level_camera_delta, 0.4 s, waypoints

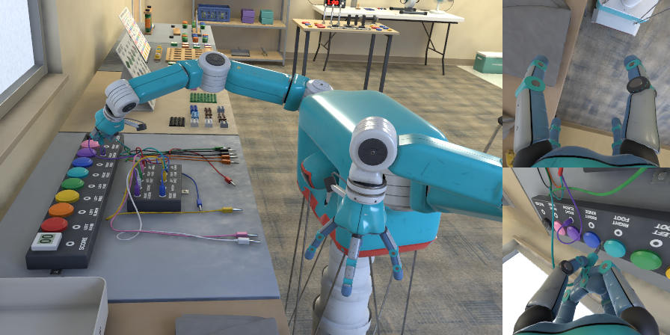R -404 559 1407, -42 74 52, -65 15 -74, 8, tips 0 -7 126, -12 0 96, 0 15 123, 18 0 76. L 199 481 705, 0 100 0, 31 0 95, 126, tips 0 73 123, 73 0 123, 0 -73 123, -73 0 123. Base. Camera 1506, 3 41 91, 100 -6 0

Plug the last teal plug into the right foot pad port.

R487552490505503505492t500523484i494500488m500476486r500500504 L499500500500500500500 B500500500
